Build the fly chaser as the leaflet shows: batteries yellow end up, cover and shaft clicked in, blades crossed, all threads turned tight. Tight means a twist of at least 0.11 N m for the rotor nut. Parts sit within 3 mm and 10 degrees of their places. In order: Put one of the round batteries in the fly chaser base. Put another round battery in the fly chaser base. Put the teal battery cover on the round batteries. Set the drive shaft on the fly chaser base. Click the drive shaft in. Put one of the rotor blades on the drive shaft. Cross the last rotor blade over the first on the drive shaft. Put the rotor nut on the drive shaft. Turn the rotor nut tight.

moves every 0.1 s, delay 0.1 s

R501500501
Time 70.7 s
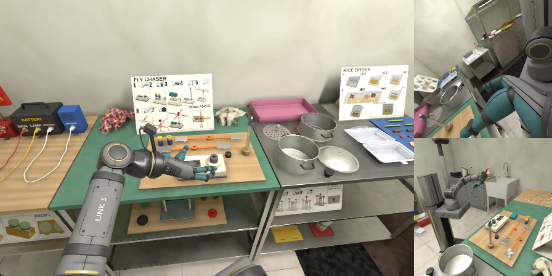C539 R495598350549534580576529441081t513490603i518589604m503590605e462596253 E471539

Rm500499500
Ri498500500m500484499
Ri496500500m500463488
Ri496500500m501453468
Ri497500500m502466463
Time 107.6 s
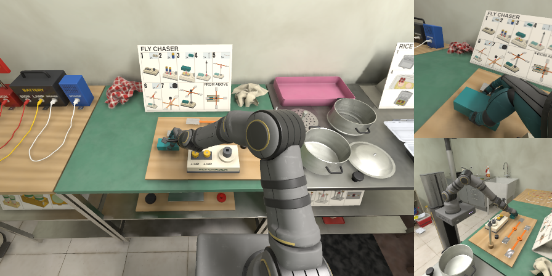C551 R463662379444583501500500600024t512514604i512565605m506536556e533572312 E501550

R521468507m500500497
R528463505
R535463501
R540468494
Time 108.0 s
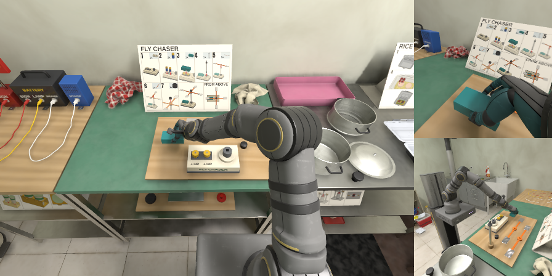C551 R471651380444583501501499600024t512514604i512565605m506536554e538565306 E501550

R542476487m500501499
R542484480
R541493473
R539500467
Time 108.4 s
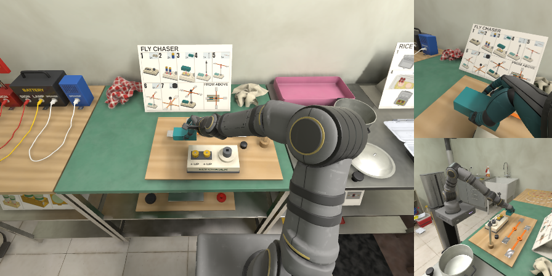C551 R484645375444583501501499600025t512514604i512565605m506537553e550559299 E501550

R535505465
R529507468
R522506474
R515505482
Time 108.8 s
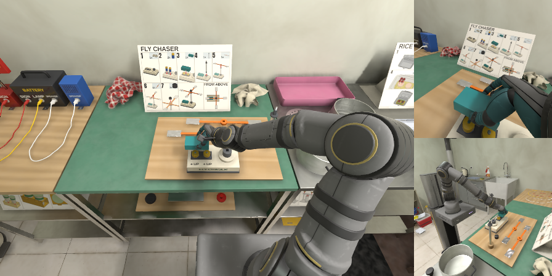C551 R494646365444583501501499600025t512514604i512565605m506537553e559558294 E501550

R509503489
hold
hold
hold
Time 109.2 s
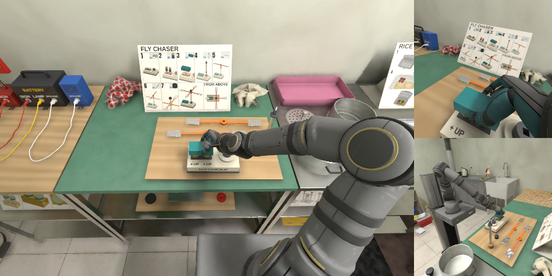C551 R497648361444583501501500600025t512514604i512565605m506537553e563558291 E501550

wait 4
R501501500
R500503500
R500506500
R500507500499499500500
R501508501498499501500
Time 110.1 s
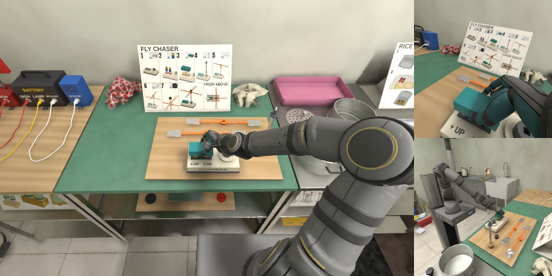C551 R497649361444583500500500600025t512514604i512565605m506537553e564559292 E501550

R502507502496500502500
R502507502495500502500
R502507502495500503500
R502507502495500503500
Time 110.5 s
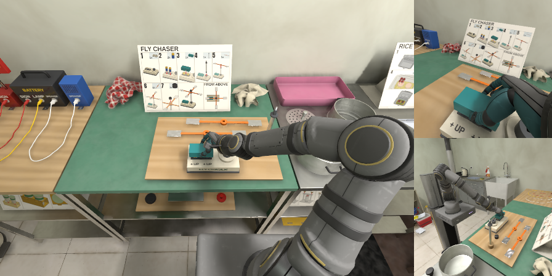C551 R497651362442582497500504600025t512514604i512565605m506537553e565561295 E501550

R502507503495500503500
R502507502495500502500
R501506501
R500504500
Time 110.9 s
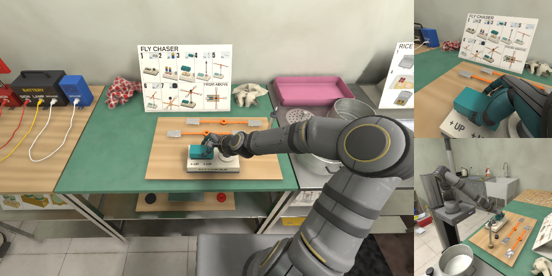C551 R497654362440579492500509600025t512514604i512565605m506537553e567563297 E501550

R498502498t500520496
R497501496502500499500
R497500496504500498500
R498500497507500497500
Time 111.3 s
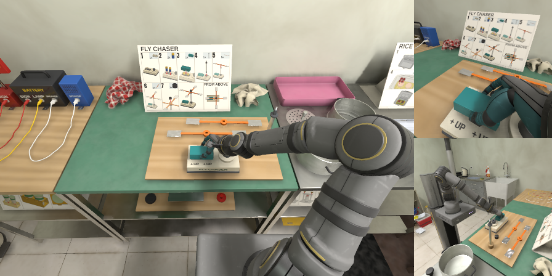C551 R497655362440580492500509600024t511514604i512565605m506537553e566563297 E501550

R499501498508500496500e500500500
R500502499508500496500
R501503500
R502504500
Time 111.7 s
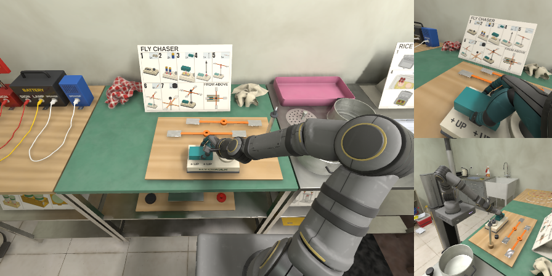C551 R496655361443582499500501600024t511514604i512565605m506537553e566563297 E501550

R502506501
R501507501
R501509501
R500509500
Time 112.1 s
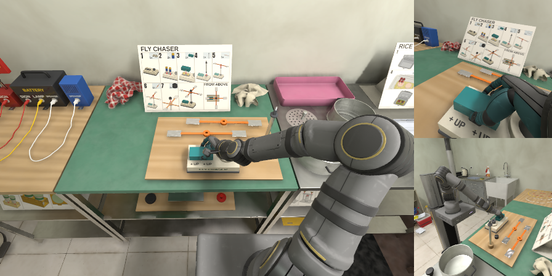C551 R497656361444583501500499600024t513514604i513565605m506537553e567564298 E501550

R500506500
R500503500t501519496
R500500500
R500498500
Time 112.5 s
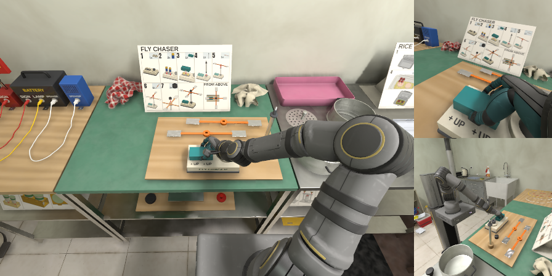C551 R497656362444583501500499600024t514514604i513565605m506537553e567564298 E501550

R500496500
R500495500
hold
hold
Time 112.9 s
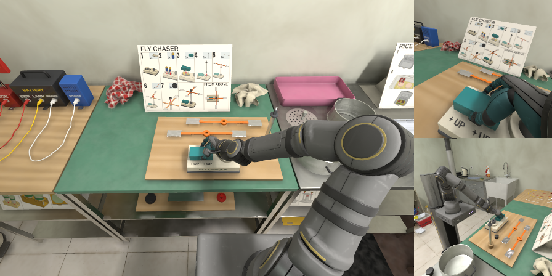C551 R497656361444583500500500600025t512514604i512565605m506537553e566563297 E501550

hold
Rt502514498i502486498
R501497500t501504500i501496500
R501496500t500499500i500501500
R501495500t500499500i500501500
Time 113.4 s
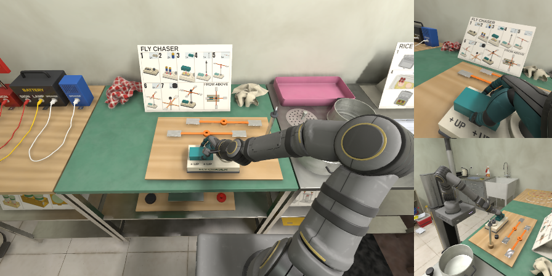C551 R497655361444583500500500600027t511513605i512566606m506537553e566563297 E501550

R501494500t501498500i500502500
R501492500t501498500i500502500
R502490500t501494500i500506500m500500502
R505488500t500492500i500507500m500500505
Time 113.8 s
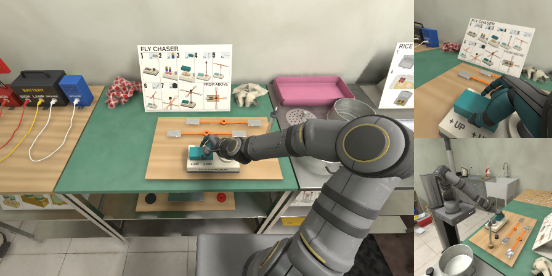C551 R497653361444583500500500600030t512511605i512569606m506537553e566562296 E501550

R514486499500500501500t501494500m500498506
R524484497500500502500i501502500m500499506
R539480495500501503500m500500505
R550477494500501504500
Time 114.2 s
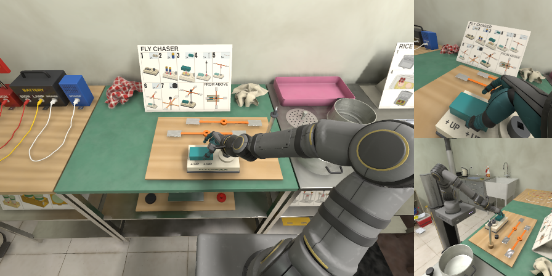C551 R503648360443582501501500600039t513504605i513575606m506536560e570560289 E501550

R560475494500501505500
R565474493500501505500
R569475493500502505500
R571476493500502505500
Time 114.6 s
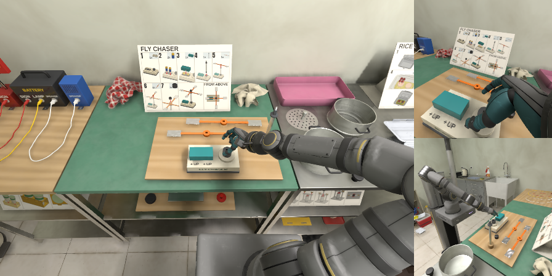C551 R523639358439579502502500600039t513504605i513575606m506537562e583563272 E501550

R572480494500502506500
R573483497500501506500
R574489502500501506500
R573495509500502506500
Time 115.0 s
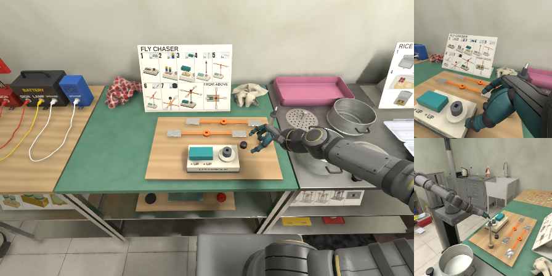C551 R546633357434575503504499600039t513504605i513575606m506537562e592570259 E501550

R568503519500502506500
R561510528500502506500
R550518539500502507500
R541523545500503507500
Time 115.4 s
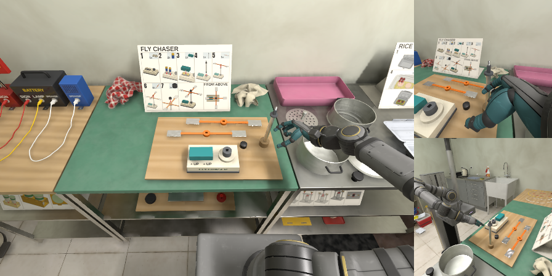C551 R567635365428570505506499600039t513504605i513575606m506537562e599580262 E501550

R529525545500503506500
R519523541500503505500
R511518531
R506512522501502502500
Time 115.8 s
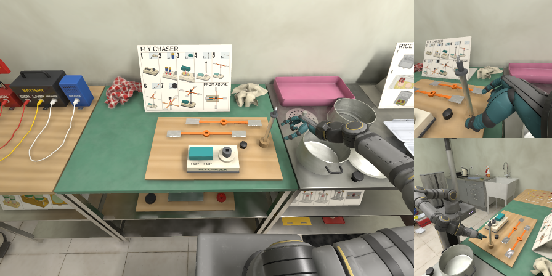C551 R575642378424565506508500600039t513504605i513575606m506537562e602591274 E501550

R503506512
hold
R500500502
R499500501500500500500
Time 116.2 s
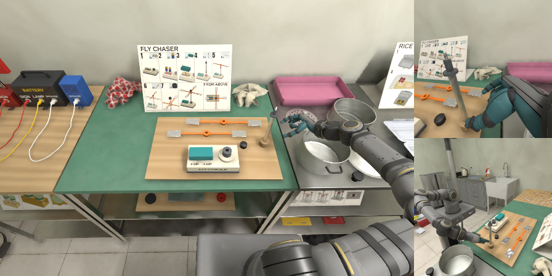C551 R575644381424564508510500600039t513504605i513575606m506537562e602593277 E501550

hold
hold
R500500500
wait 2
R498500501t500505500i500496500
R496500501t500510500i500491500
R491501502t500503500i500498500
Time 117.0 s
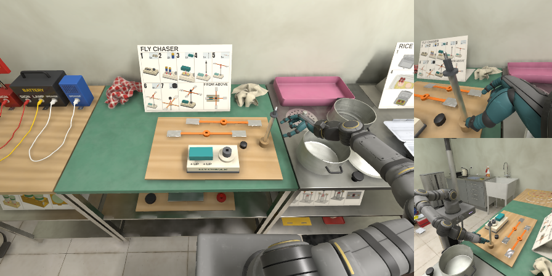C551 R575644381424564508509500600033t513508605i513570606m506537562e602593277 E501550

R487502502t500507499i500493499m500500498
R481504503t500501500i500497500m499500500
R478505503t500503500i500496500
R477505503t500505500i500495500m500500501
